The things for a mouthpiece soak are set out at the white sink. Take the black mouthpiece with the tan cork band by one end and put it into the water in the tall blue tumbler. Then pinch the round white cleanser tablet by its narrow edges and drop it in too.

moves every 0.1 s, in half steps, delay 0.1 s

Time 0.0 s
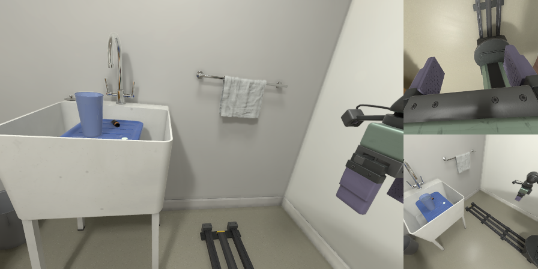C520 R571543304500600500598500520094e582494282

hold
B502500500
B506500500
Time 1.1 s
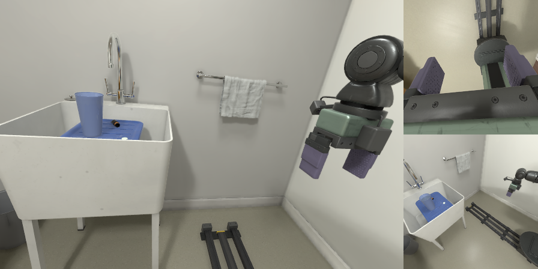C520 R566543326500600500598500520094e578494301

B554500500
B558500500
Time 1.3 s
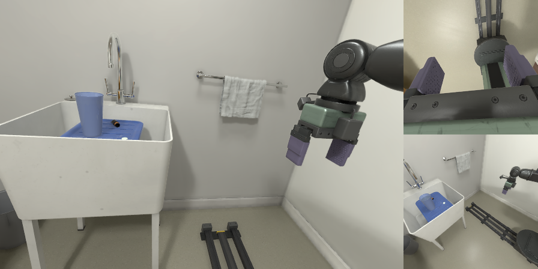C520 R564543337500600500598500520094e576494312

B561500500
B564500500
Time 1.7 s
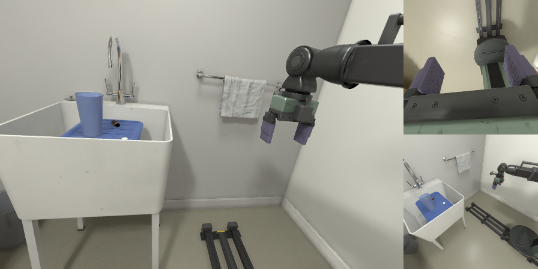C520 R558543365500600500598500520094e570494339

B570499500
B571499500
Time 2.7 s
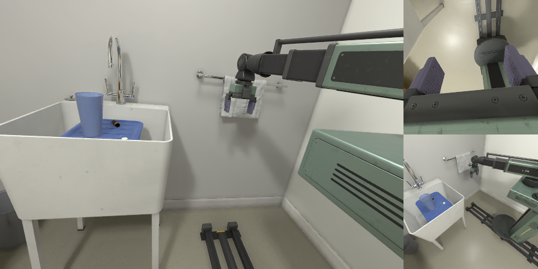C520 R543543441500600500598500520094e555494415

B558500499
B554500500
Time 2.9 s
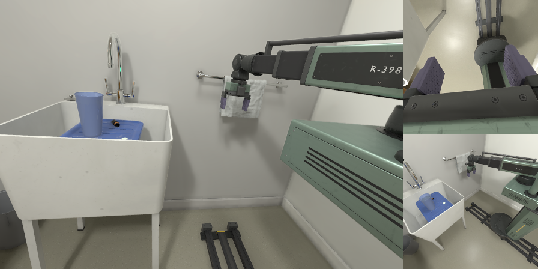C520 R540543455500600500598500520094e552494429

B550500501
B546500500
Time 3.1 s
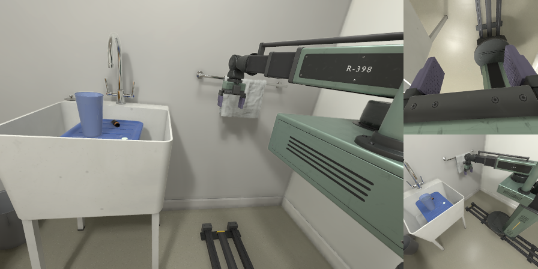C520 R538543466500600500598500520094e550494441

B541500500
B535500500
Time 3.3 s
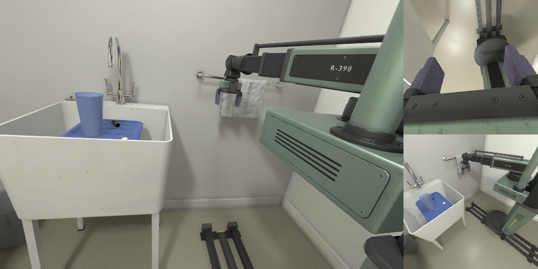C520 R536543476500600500598500520094e548494451

B530500500
B525500500
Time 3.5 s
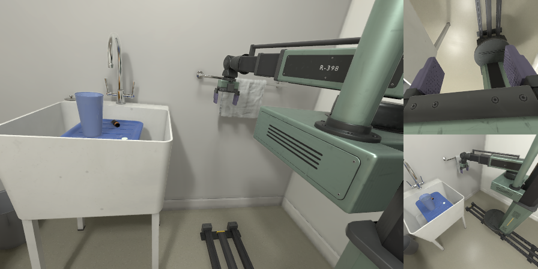C520 R534543483500600500598500520094e546494459

B519500500
B513500500
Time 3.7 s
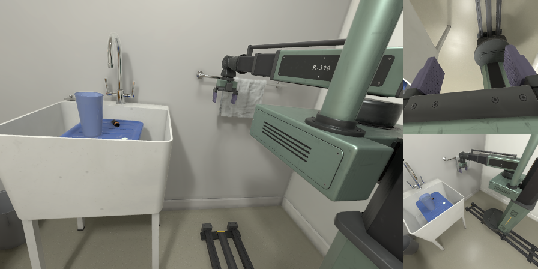C520 R533543488500600500598500520094e545494465

B507500500
hold
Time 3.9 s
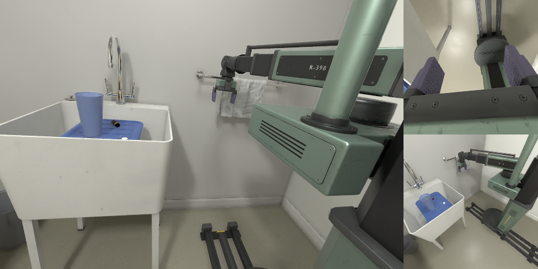C520 R533543491500600500598500520094e544494468

hold
R482500496504484500460
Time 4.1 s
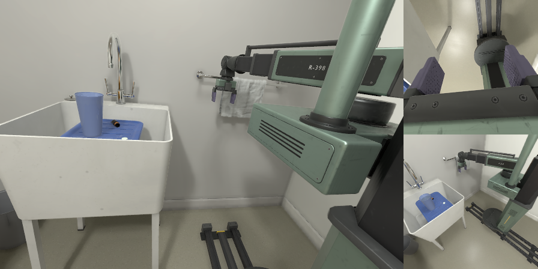C520 R533543491500600500598500520094e544494469

R461500491508466498460
R440500484512448498460
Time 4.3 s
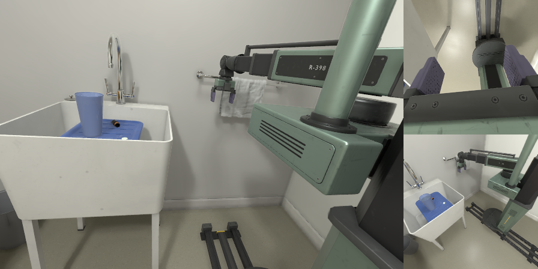C520 R530543490500600502596499529094e543494468

R423498482517434498460
R416498481518428495500
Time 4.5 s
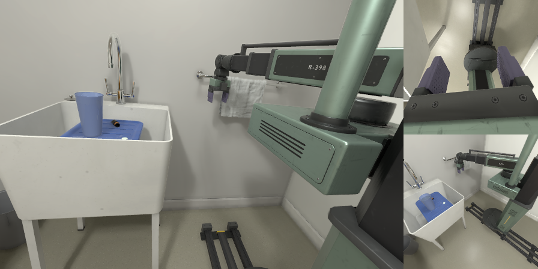C520 R523543488500600508587496549068e537494464

R416496481517426493500
R415496479517426493500
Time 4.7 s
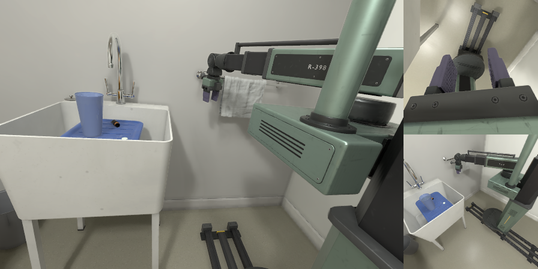C520 R513543486499599514570490571050e530494460

R415494479520428494500
R415492479520428492500
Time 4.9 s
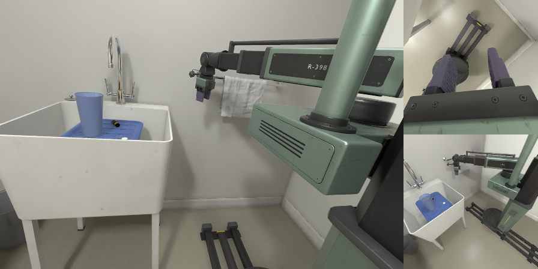C520 R503542484497598521546483587050e522494456

R415492479520428490500
R413492480520430490500
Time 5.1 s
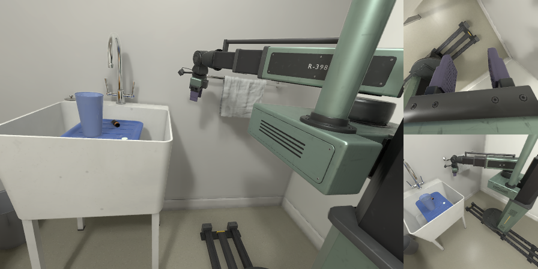C520 R494541482494596527520474595050e516494451

R412490478521430489500
R410488479525430487500
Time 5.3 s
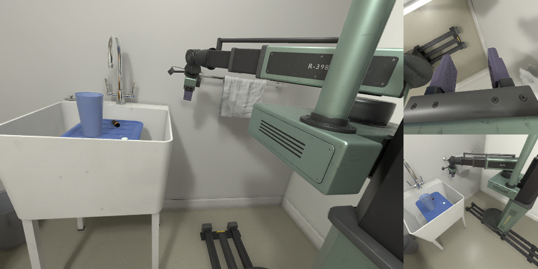C520 R484540479490594532493467594050e509494447

R410486479525430487500
R410486479527430486500
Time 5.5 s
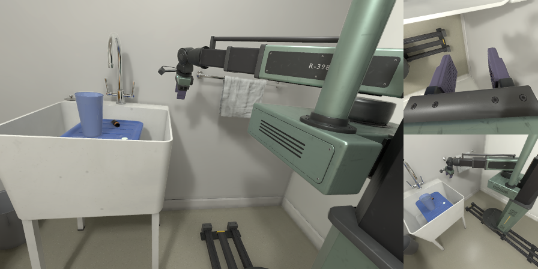C520 R474539477486591538466459585050e502494443

R409486477527432483500
R409486477529432483500
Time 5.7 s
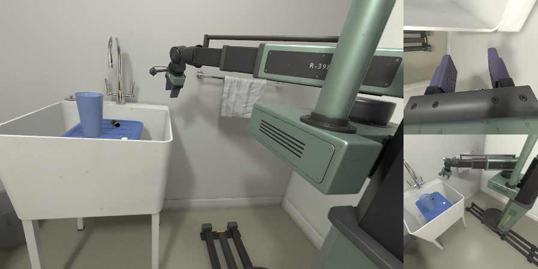C520 R464537474480588543442454568050e495494440

R409484477529434483500
R409482477531436482500
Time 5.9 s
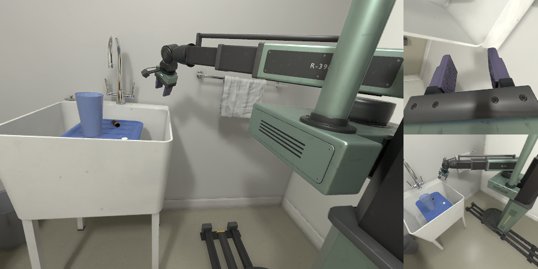C520 R454536472475585547424453545050e488494436

R407480476535434482500
R407480476535436482500
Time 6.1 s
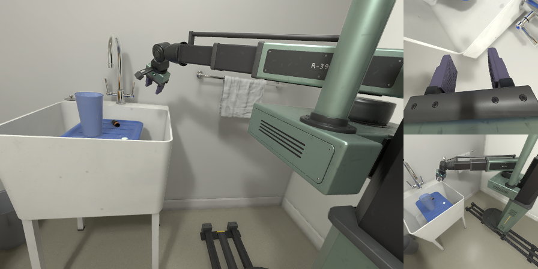C520 R443534469469581550412455518050e481494433

R407480476536438479500
R405478477538440478500
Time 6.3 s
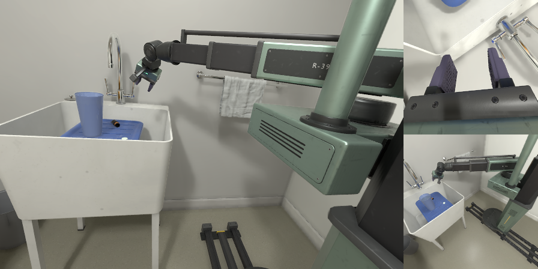C520 R433532466463577553408462490050e475494430

R407478476541442479500
R414478477540446481500
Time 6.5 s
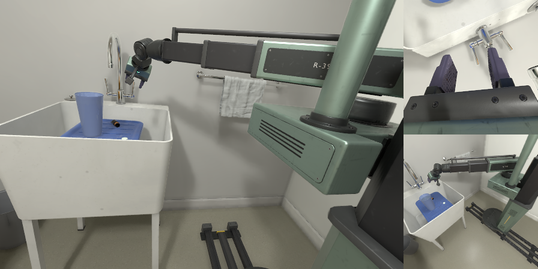C520 R422529464457572555410474464050e467494427

R425480481536452483500
R441484486528464485500
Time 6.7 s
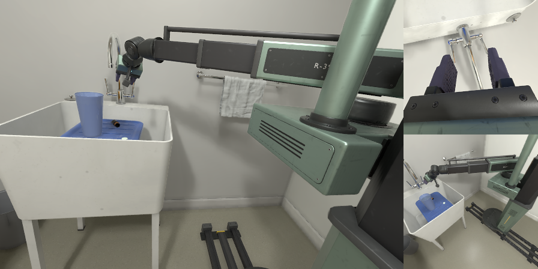C520 R413527461451567556418487444050e461495424

R459488490520476490500
R479494495509488495500
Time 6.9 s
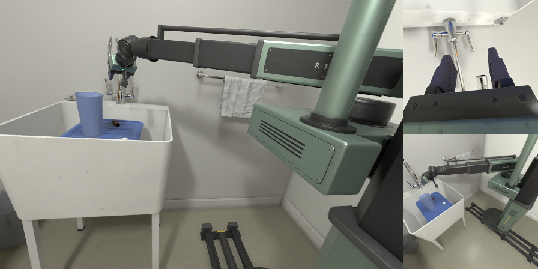C520 R407526459448564556425498433050e456494423

R495498498503496501500
hold
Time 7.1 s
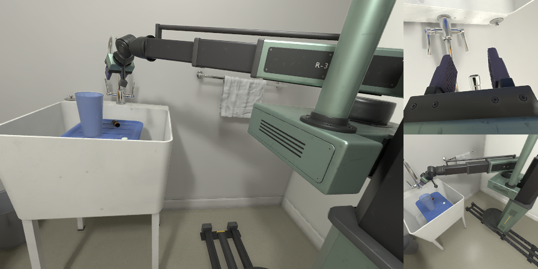C520 R405525459447564556428500431050e454494422

R500500500
hold
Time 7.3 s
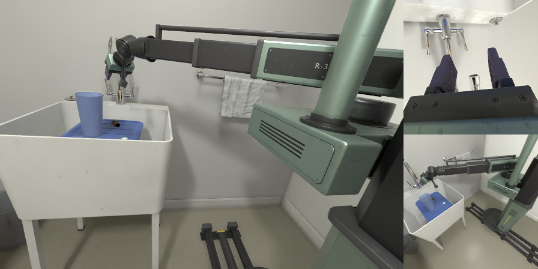C520 R405525459446563556428500431050e454495422

R500506500
R500516500e498516501
